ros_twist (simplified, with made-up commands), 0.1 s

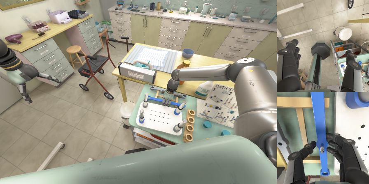R 519 -318 37, 0 0 -100, -91 42 0, 33, tips 0 -27 145, 23 17 146, 0 24 147, -23 17 146. L 517 429 365, -1 0 -100, 65 -76 -1, 126, tips 0 76 145, 23 -74 147, 0 -74 147, -23 -74 147. Base. Camera 128 -11 762, 59 -10 -80, -16 -99 0

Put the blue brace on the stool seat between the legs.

right_twist: {linear: {x: 0.000, y: 0.005, z: 0.032}, angular: {x: 0.00, y: 0.00, z: 0.00}}
right_gripper: {position: 0.033}
right_thumb: {thumb_x: 0.000, thumb_y: 0.000, thumb_z: 0.000}
right_index: {index_x: 0.000, index_y: 0.033, index_z: 0.001}
right_middle: {middle_x: 0.000, middle_y: 0.000, middle_z: 0.000}
right_ring: {ring_x: 0.000, ring_y: 0.022, ring_z: 0.001}
left_twist: {linear: {x: 0.000, y: 0.000, z: 0.000}, angular: {x: 0.00, y: 0.00, z: 0.00}}
left_gripper: {position: 0.126}
left_thumb: {thumb_x: 0.000, thumb_y: 0.000, thumb_z: 0.000}
left_index: {index_x: 0.000, index_y: 0.000, index_z: 0.000}
left_middle: {middle_x: 0.000, middle_y: 0.000, middle_z: 0.000}
left_ring: {ring_x: 0.000, ring_y: 0.000, ring_z: 0.000}
cmd_vel: {linear: {x: 0.000, y: 0.000}, angular: {z: 0.00}}
